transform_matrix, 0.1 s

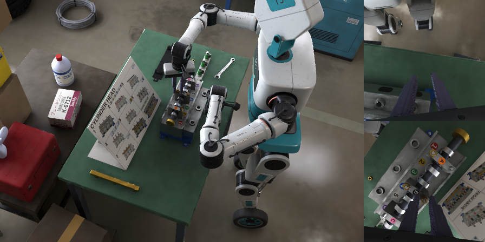R 457 -39 979, 0 0 -100, 96 26 0, 21. L 289 116 920, 0 -1 -100, -3 100 -1, 32. Base. Camera 401 1168 2517, 1 -56 -83, -100 -8 4
right matrix: -0.264 0.965 0.004 0.457 0.965 0.264 -0.002 -0.039 -0.003 0.003 -1.000 0.979; gripper: 0.021
left matrix: -0.999 -0.034 0.001 0.289 -0.034 0.999 -0.008 0.116 -0.001 -0.008 -1.000 0.920; gripper: 0.032
base: 0.000 0.000 0.000

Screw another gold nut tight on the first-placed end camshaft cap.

right matrix: -0.545 0.838 0.004 0.457 0.838 0.545 -0.001 -0.039 -0.003 0.003 -1.000 0.979
base: 0.000 0.000 0.001
